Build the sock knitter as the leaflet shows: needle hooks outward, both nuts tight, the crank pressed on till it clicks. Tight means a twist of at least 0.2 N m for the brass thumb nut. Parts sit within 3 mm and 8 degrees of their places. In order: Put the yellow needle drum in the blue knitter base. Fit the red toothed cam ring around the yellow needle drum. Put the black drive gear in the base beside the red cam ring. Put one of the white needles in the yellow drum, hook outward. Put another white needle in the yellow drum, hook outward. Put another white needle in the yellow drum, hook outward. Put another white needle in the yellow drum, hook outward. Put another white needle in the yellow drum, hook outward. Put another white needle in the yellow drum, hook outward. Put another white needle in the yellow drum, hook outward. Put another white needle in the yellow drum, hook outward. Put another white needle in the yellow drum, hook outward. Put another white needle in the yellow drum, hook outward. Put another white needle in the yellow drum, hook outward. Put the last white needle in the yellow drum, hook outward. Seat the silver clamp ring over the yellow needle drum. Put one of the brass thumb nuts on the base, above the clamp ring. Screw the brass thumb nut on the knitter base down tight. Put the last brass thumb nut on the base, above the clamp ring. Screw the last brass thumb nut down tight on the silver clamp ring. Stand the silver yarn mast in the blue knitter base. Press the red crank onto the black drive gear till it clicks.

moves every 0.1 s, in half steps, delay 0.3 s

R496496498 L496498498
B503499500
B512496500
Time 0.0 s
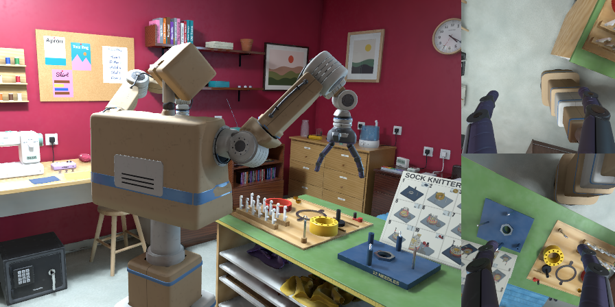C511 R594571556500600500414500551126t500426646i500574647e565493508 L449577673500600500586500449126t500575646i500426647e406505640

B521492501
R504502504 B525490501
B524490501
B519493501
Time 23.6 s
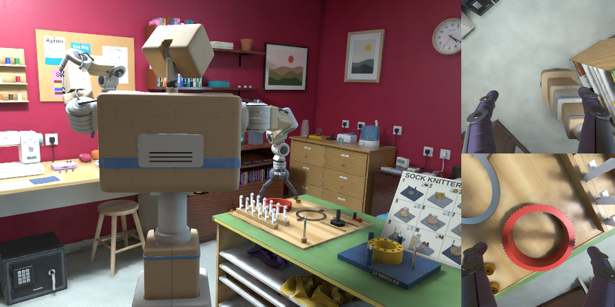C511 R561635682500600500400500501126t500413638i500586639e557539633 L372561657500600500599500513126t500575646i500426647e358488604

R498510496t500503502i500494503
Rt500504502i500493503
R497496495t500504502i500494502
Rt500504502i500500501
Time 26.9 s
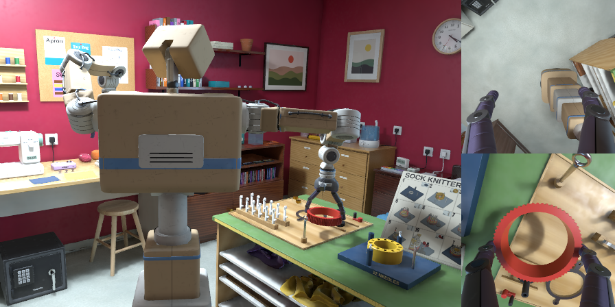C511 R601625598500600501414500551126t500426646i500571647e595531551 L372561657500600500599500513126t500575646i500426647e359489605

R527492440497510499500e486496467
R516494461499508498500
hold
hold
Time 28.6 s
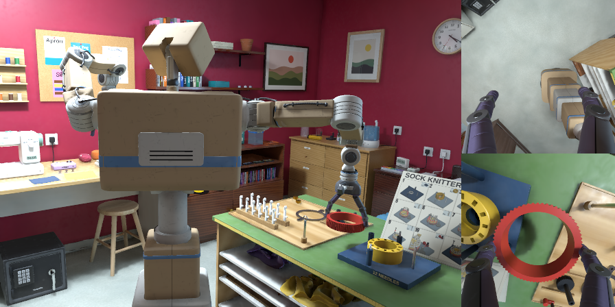C511 R611619579501600500421501561126t500426646i500571647e591516540 L372557657500600500599500513126t500575646i500426647e359484604

R499472498e504438540 L498476496e501474502
Re501468530 Le504492503
hold
hold
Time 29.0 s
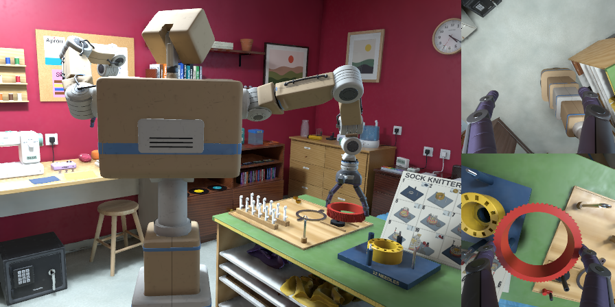C511 R611611579501600500421501561126t500426646i500571647e592497549 L372549657500600500599500513126t500575646i500426647e359476605

R498494496
L498496496
B498499501
B491494501
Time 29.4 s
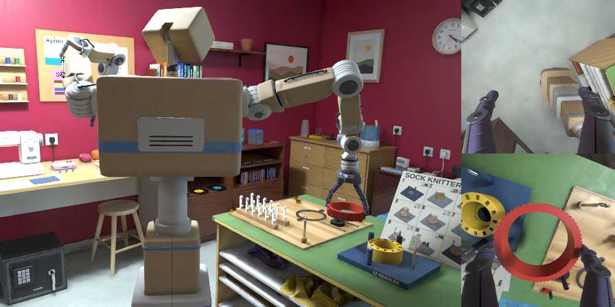C511 R611611579501600500421501561126t500426646i500571647e592496551 L372549657500600500599500513126t500575646i500426647e359476604

B481487500
R503498492501500502500 B471481499
B464476499
B460473500
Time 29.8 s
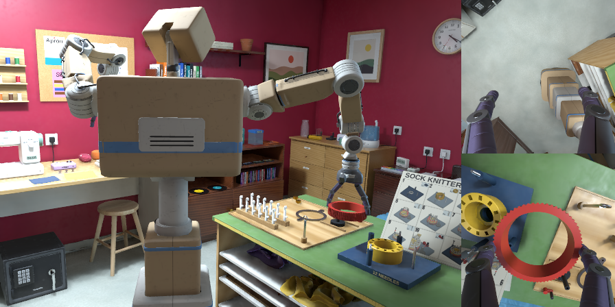C511 R613610576501600500421501561126t500426646i500571647e595496547 L374549654500600499599500513126t500575646i500426647e362476600

B459473500
B461474499
B466477499
B475483500
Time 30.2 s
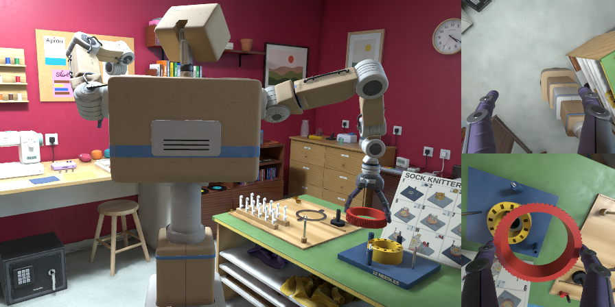C511 R627611560500600500421500561126t500426646i500571647e609496531 L389548638500600500599500513126t500575646i500426647e376476585

B484489500
hold
hold
hold
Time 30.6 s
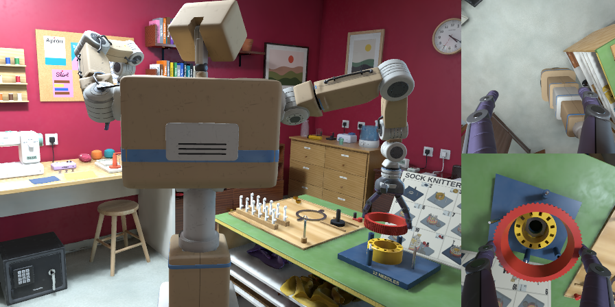C511 R637611549500600500421500561126t500426646i500571647e618495521 L398548627500600500599500512126t500575646i500426647e385476576

hold
hold
hold
hold
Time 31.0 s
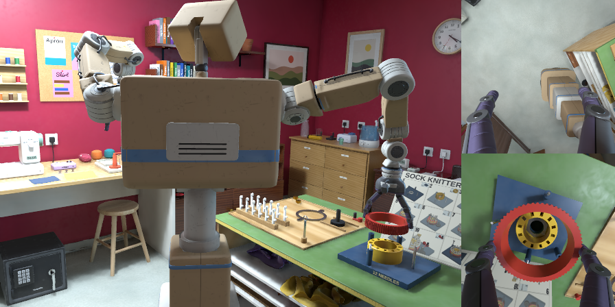C511 R636610550500600500421500561126t500426646i500571647e618496521 L397549628500600499599500513126t500575646i500426647e385476575

hold
hold
hold
R498514496
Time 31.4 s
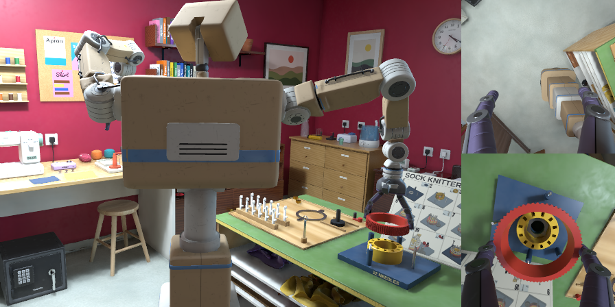C511 R636610550500600500421500561126t500426646i500571647e618496521 L398548628500600500599500513126t500575646i500426647e385476575

R500532496
R501544497
R501546497
R498538496
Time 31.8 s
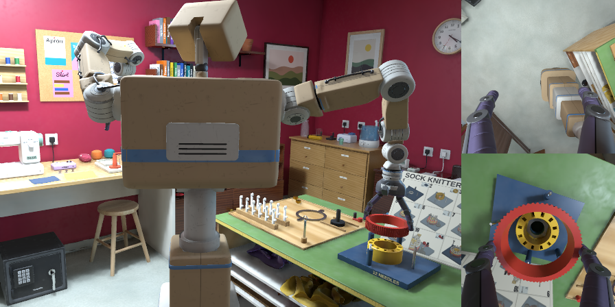C511 R636614549500600500421500561126t500426646i500571647e619498522 L398548628500600500599500513126t500575646i500426647e385476575

R498526496
R498512496
hold
hold
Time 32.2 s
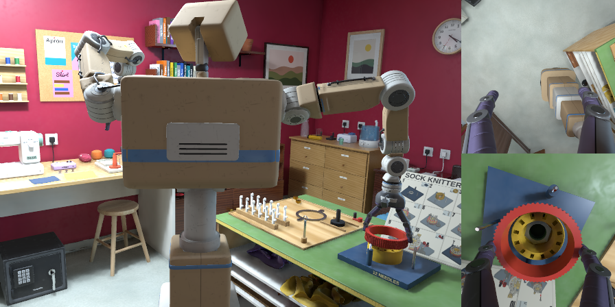C511 R637624549500600500421500561126t500426646i500571647e621504527 L398548628500600500599500513126t500575646i500426647e385476575

hold
hold
R498496496
hold
R498496496
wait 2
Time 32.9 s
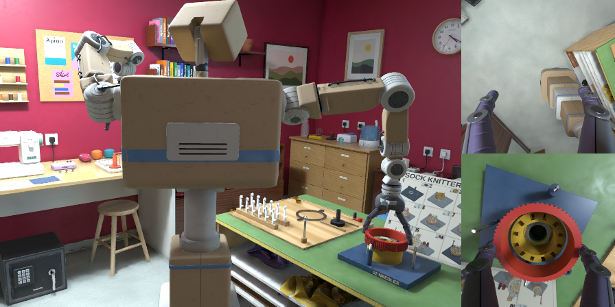C511 R637624549500600500421500561126t500426646i500571647e621504527 L398548628500600500599500513126t500575646i500426647e385476575

hold
R497498499
R497502499499500498500
R497502499
R497502499
R497502499
R499502498
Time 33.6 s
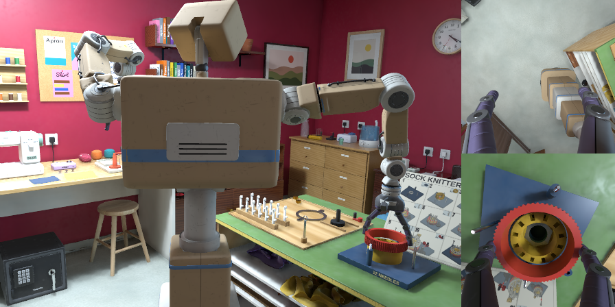C511 R637625549501600499421501561126t500426646i500571647e621505528 L398548628500600500599500513126t500575646i500426647e385476575

R499502498
R498502496
R498504496
R499506498
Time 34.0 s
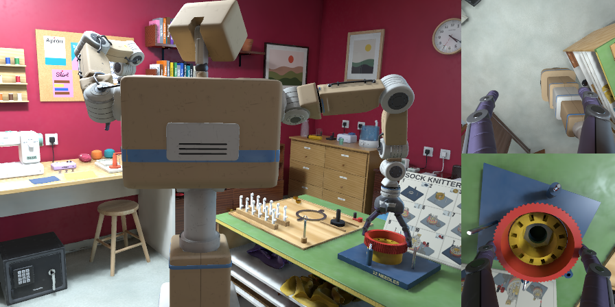C511 R637626549501600500421501561126t500426646i500571647e622506529 L398548628500600500599500513126t500575646i500426647e385476575

R499506498
R499506498
R499508498
R497508499
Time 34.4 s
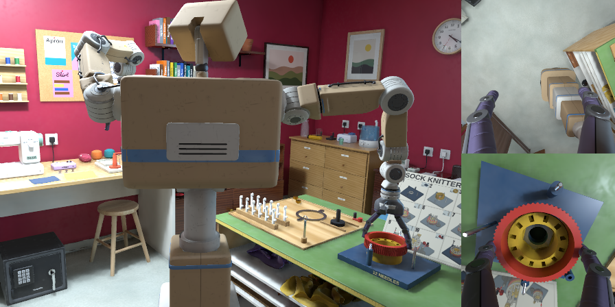C511 R637628549501600499421501561126t500426646i500571647e622507530 L398548628500600500599500513126t500575646i500426647e385476575

R497506499
R498506496
R498506496
R497506499
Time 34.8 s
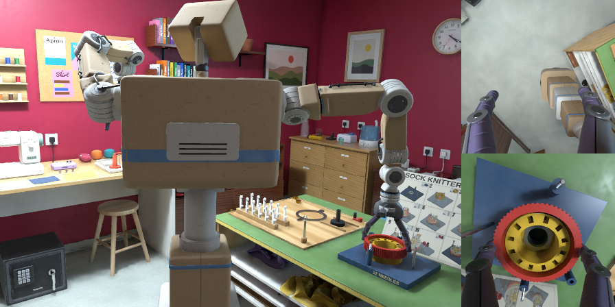C511 R637631549501600499421501561126t500426646i500571647e622509531 L398548628500600500599500513126t500575646i500426647e385476575

R497508499
R499508498
R499506498
R496506497
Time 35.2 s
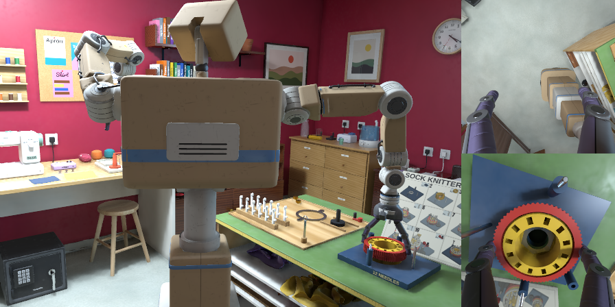C511 R636633549501600499421501561126t500426646i500571647e623511533 L398548628500600500599500513126t500575646i500426647e385476575

R498506496
R499506498
R499506498
R499504498
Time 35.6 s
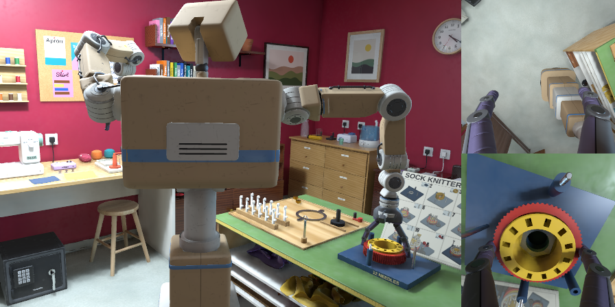C511 R637636549501600499421501561126t500426646i500571647e623512535 L398548628500600500599500513126t500575646i500426647e385476575

hold
hold
Rt500525506i500464505
Rt500512503i500483504
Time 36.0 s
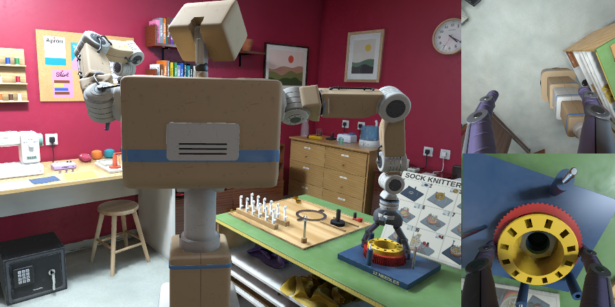C511 R637637549501600499421501561126t500426646i500571647e623513536 L398548628500600500599500513126t500575646i500426647e385476575

Rt500499500i500500501
Rt500497499i500502500
Rt500496498i500504499
Rt500493496i500507497
Rt500494496i500508496
Rt500498498i500505497
Rt500501500i500502499
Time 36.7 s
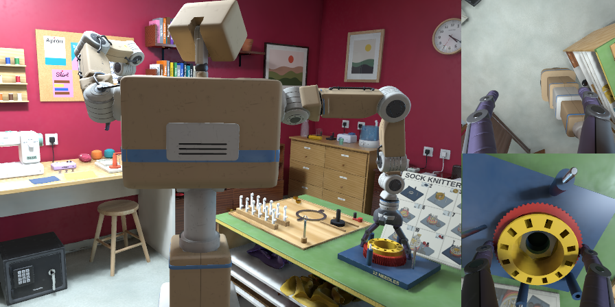C511 R637637549501600500421501561126t500421644i500576645e623513536 L398548628500600500599500513126t500575646i500426647e385476575

hold
hold
hold
hold
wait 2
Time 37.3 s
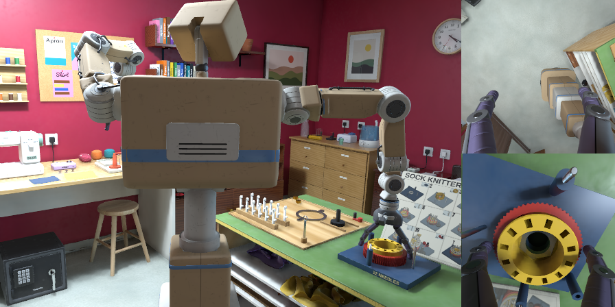C511 R637637549501600499421501561126t500419642i500581643e623513536 L398548628500600500599500513126t500575646i500426647e385476575

R497488499
R497474499
R498468496
R498470496
R499478498
hold
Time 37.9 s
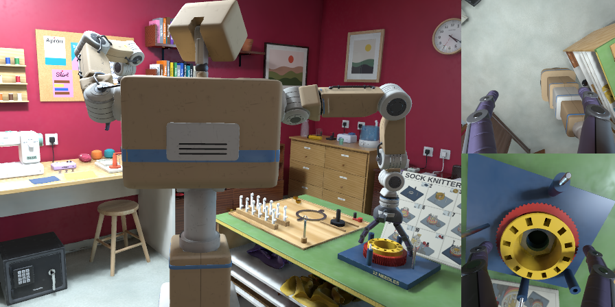C511 R637633549501600499421501561126t500419642i500581643e623510533 L398548628500600500599500513126t500575646i500426647e385476575

hold
R499492498t500502502i500497502
R498470501t500513504i500486504e496486478
R495448513
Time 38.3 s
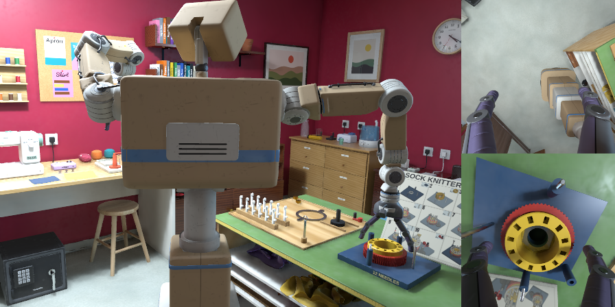C511 R637631549501600500421501561126t500419642i500581643e622509531 L398548628500600500599500513126t500575646i500426647e385476575

R486454554500498500500i500488502
R480474592500496500500i500487500
R477492618500494500500i500488500
R477500622500494500500t500504500i500489500
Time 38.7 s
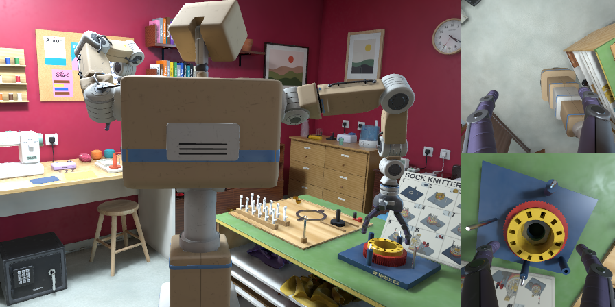C511 R636623554501600500421501561120t500431646i500568647e621505528 L397548627500600500599500513126t500575646i500426647e385476575

R476502623500494500500t500509500i500488500
R475502621500494500500t500511500i500488500
R473504622500494500500t500510500i500488500
R473504622500494500500t500508500i500488500
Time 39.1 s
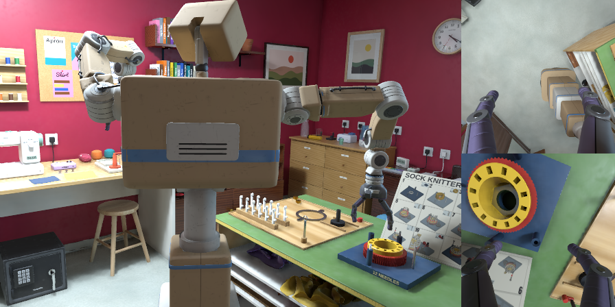C511 R631623581501600500418501557102t500436646i500554647e623514543 L398548628500600500599500513126t500575646i500426647e385476575

R474502624502494499500t500507500i500488500
R475502621502496499500t500508500i500488500e451544613
R478502609500496500500t500509500i500489500
R481500598501494497500t500510500i500495500
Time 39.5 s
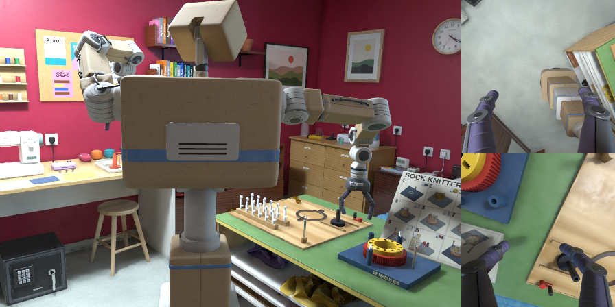C511 R626624609500600500415500553076t500448646i500540647e618526563 L398548628500600500599500513126t500575646i500426647e385476575

R485502574501496497500t500509500i500495500
R490498552t500510500
R496496524t500512500
Rt500503500i500494499
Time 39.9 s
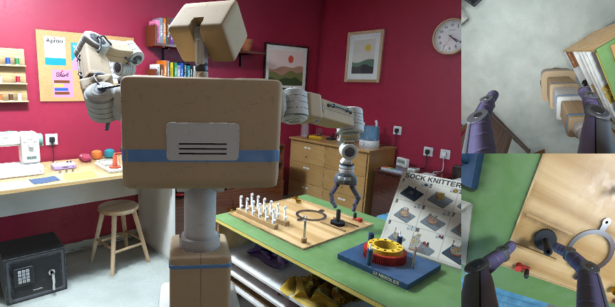C511 R621625630499600499414499551056t500459646i500531647e603532586 L398548628500600500599500513126t500575646i500426647e385476575

Rt500509498i500485496
Rt500504499i500496499
Rt500504500i500504501
Rt500500501i500509502
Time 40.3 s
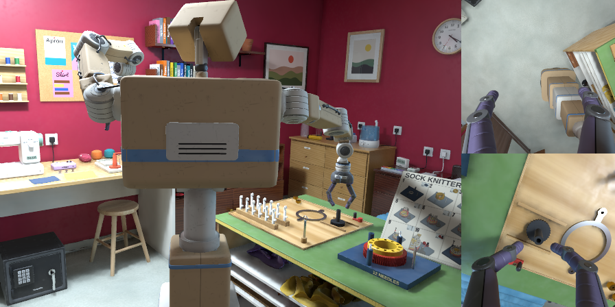C511 R621625634500600500414500551040t500467646i500524646e598533591 L398548628500600500599500513126t500575646i500426647e384476575

R495494494
hold
hold
hold
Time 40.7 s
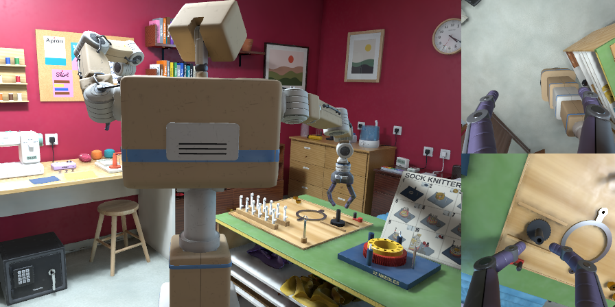C511 R621625634500600500414500551040t500471646i500527646e598533590 L398548628500600500599500513126t500575646i500426647e385476575

hold
R495512494500498500500t500505500i500495500
R492526493
R494528492t500505500
R494522492502500499500t500505500i500495500
